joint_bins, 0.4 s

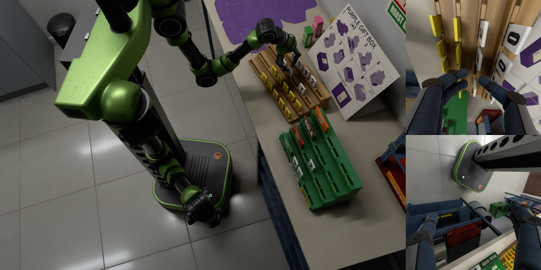R joints 42 -12 135 4 -110 -162, 279 -345 925, -17 46 -87, -52 71 48, 126, tips 0 -75 146, 12 74 147, -12 74 147. L joints 16 7 127 -1 -87 -157, 530 313 1008, 21 -19 -96, 83 55 7, 17, tips 0 18 145, 12 -17 146, -12 -17 146. Torso joints 634. Base. Camera 497 -622 2210, -22 41 -89, 97 19 -15

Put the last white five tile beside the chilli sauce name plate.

128 128 128 128 128 128 255 128 128 128 128 128 128 128 128 128 132 128 125 131 131 125 35 128 128 128 128 128 128 128 128 128 128 128 128 128
